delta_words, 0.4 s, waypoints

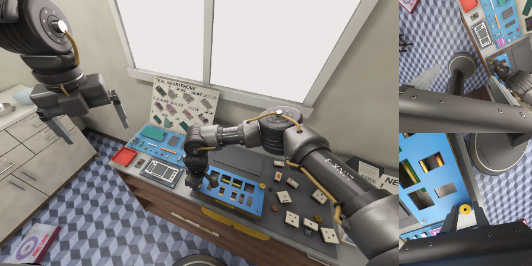R -7 662 314, 1 100 0, -51 0 -86, 33. L -239 268 265, 0 100 0, 90 0 43, 110. Base. Camera 1534, 0 72 69, 100 0 0

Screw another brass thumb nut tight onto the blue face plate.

R right 24 up 31 near 6 ccw 6 open 5 L right 0
